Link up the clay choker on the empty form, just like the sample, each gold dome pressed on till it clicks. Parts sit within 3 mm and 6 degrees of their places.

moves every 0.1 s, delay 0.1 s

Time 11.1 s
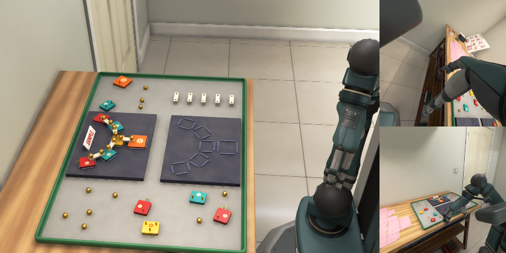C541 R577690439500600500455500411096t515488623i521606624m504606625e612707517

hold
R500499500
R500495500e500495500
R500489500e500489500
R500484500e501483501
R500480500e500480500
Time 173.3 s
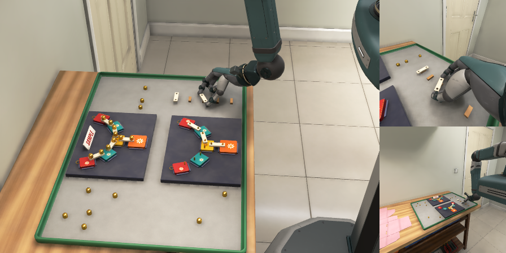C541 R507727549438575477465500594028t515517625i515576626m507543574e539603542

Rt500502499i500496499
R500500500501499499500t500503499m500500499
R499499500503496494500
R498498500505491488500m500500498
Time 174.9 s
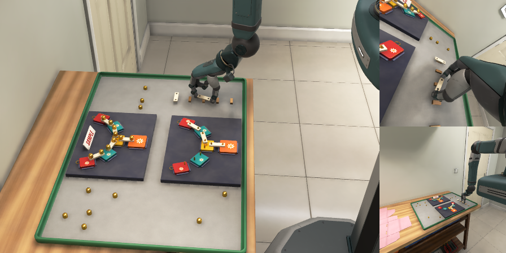C541 R506727549501600501410500543024t516519624i515573626m507543572e539586537

R500500496517475496500
R500500497516478497500
R500501498511486499500
hold
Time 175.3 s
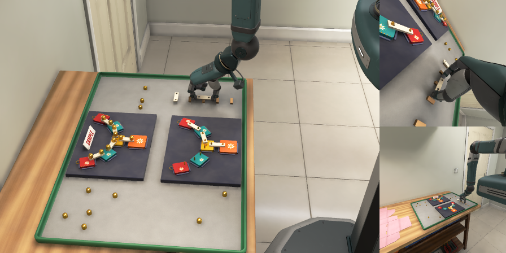C541 R506727549503597525400500510024t515519624i515573626m507543572e538587535

hold
hold
Rt499501500i500498500
Rt500499500i500499500
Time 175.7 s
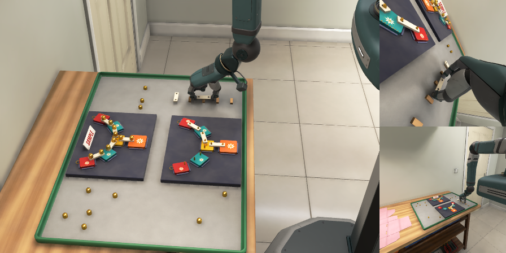C541 R506727549501596529400500505024t515519624i515573626m507543572e537587534

Rt500498500i500502500
Rt500497500i500503500
hold
Rt501500500i500502500m500500501
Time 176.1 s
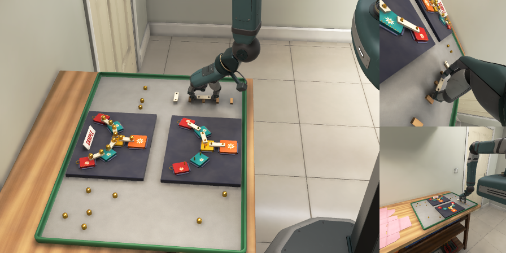C541 R506727549501596529400500505027t515517624i515574626m507543572e537587534

Rt500501500
hold
Rm500500501
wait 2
Rm500500501
R501500500500499500500
hold
R500500500
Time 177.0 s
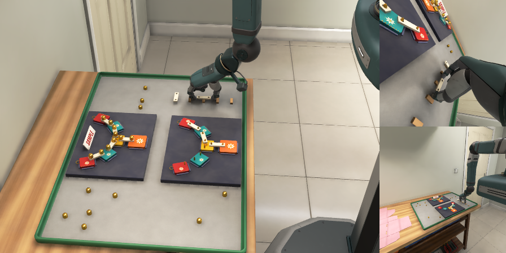C541 R506727549501596529400500505028t515517624i515576626m507543574e537587534

R500500500500500500500
hold
R500500501
R499500503499501500500
R499500503
hold
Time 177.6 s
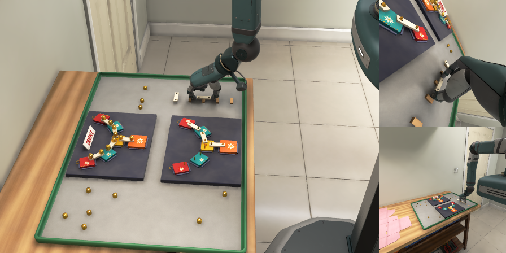C541 R506727549502596528400500506028t515517624i515576626m507543574e538588535

R500500501500500500500
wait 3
Rt500505500i500494500
hold
Rt500505500i500494500
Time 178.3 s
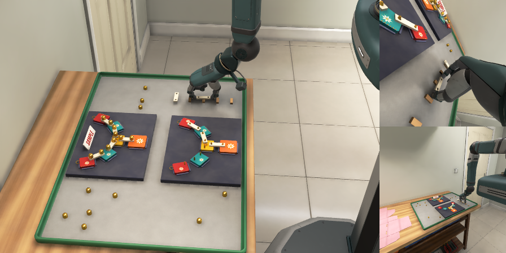C541 R506727550502596528400500506025t515519624i515574626m507543574e538587535

Rt500502499i501496499
R500500500t500505499i501494499m500500497
hold
R500494499t500507499i500494499m500500497
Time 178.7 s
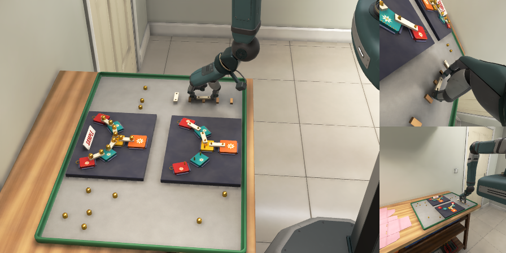C541 R506727550502596528400500506024t515519624i515573626m507543573e538587535

R500484498m500500497
R498477488500497500500
R496475471500493500500i501494499m500500497
R494480456500489500500
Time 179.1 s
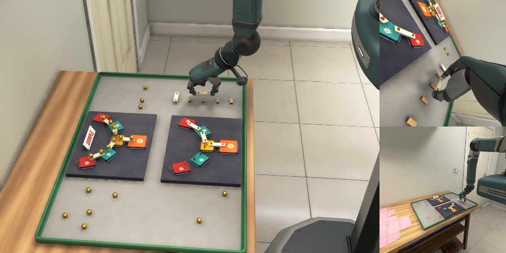C541 R505721546501596528400500503024t515520624i514573625m507543569e538582533

R492487446500487500500
R491494442500486500500m500501498
R491498440500485500500
R491500440500485500500
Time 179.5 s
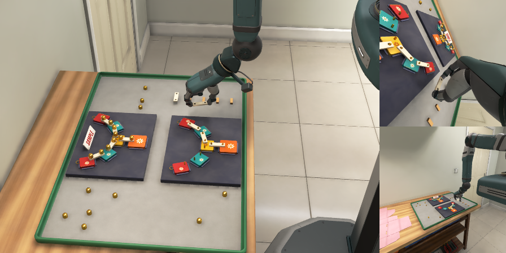C541 R502716525496596528401500484024t515520624i515573625m507544567e536576519

R492500439499485500500
R492500438499485500500
R491500439499485500500
R491501441499486500500
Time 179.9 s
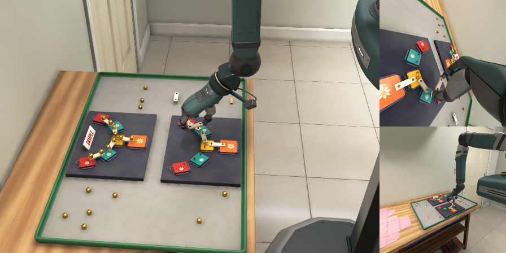C541 R498716501490596527407500464024t515520624i515573625m507544566e534576503

R493502443499487500500
R494506452500489500500
R497512468500493500500
R499513483499497500500
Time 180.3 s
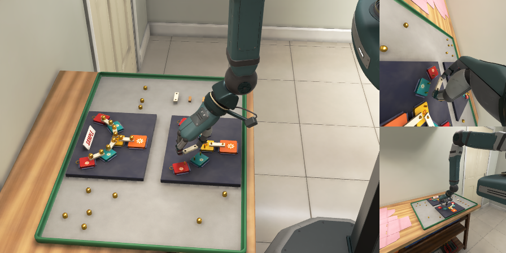C541 R495717481486596525414501449024t515520624i515573625m507544566e534577488

hold
hold
R500500499500500500500
R500500500
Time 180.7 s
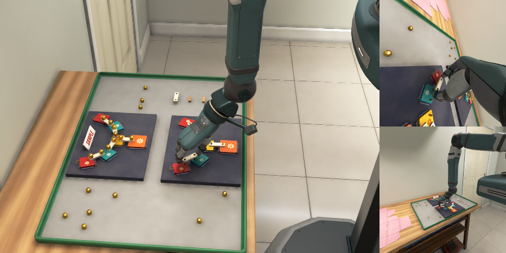C541 R495720478485596524415500447024t515520624i515573625m507544566e534581485

hold
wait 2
R500501500499502500500
R499502501498503499500
R499503501498503499500
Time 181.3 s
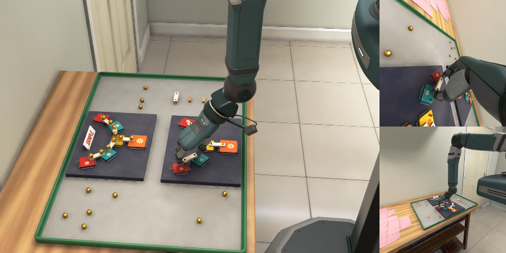C541 R495720478486596524415500448024t515520624i515573625m507544566e534581485

R500503501t501506499
R500504500
R500504500
hold
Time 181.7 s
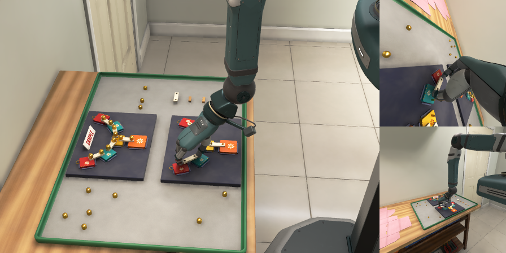C541 R495722478487597522413500450024t515520624i515573625m507544566e533582485

hold
Rt501505500i501496500
Rt500501500i500498500
Rt500499500i500501500
Rt500497500i500503500
hold
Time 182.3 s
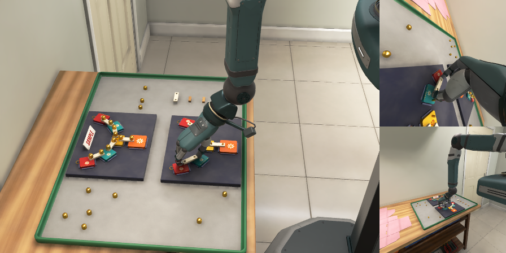C541 R495722478487597522413500450026t515518624i515573626m507544566e533582485

hold
hold
Ri500502500
Rt500498500
